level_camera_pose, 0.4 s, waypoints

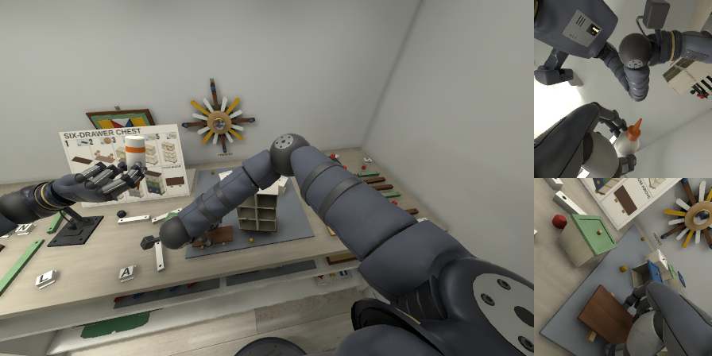R -188 555 331, 26 97 5, -18 0 98, 37, tips 15 9 124, 15 78 125, 6 44 67, -9 40 59, -21 39 54. L -311 257 331, 58 -21 78, -78 11 61, 29, tips 15 -24 124, 23 -68 125, 6 -69 125, -10 -43 56, -22 -42 51. Base. Head -26 42. Camera 579, 0 66 75, 100 0 0
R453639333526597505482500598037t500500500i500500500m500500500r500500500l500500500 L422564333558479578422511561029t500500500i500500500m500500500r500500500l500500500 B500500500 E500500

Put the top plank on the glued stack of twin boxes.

R456628326529596499483506598023t501518498i502482497m500500497r499501497l500501498 L422564333558479578422511561014t501479494i500511497m499510497l501500501
